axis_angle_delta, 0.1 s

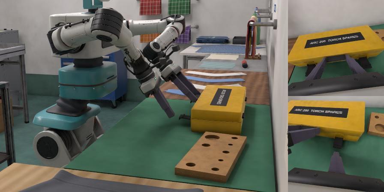R 420 -97 839, 49 20 -85, 11 -98 -17, 0. L 492 38 882, 71 1 -70, 1 -100 0, 80. Base. Camera 744 -1543 1265, -28 93 -23, 96 28 -1

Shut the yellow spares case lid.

right position: 0.3 0.0 -0.6; gripper: 0.3
left position: 0.0 0.0 -0.1; rotation: 0.64 0.75 0.15 0.3; gripper: 7.6
base: 0.0 0.0 0.0
